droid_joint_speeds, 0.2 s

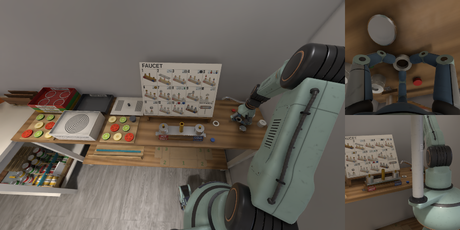R joints 33 41 99 7 35 -68, 416 -287 5, -1 1 -100, 87 49 0, 34, tips 0 -25 132, 22 13 132, -22 13 132. Torso joints 289. Base. Camera 43 202 689, 56 -7 -82, -12 -99 0

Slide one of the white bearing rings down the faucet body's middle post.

[0.00, -0.04, 0.01, 0.00, 0.03, 0.00, 0.87, 0.000, 0.000, 0.000, 0.000, 0.000, 0.000, 0.000, 0.000, 0.000, 0.000, 0.000, 0.000, 0.00]
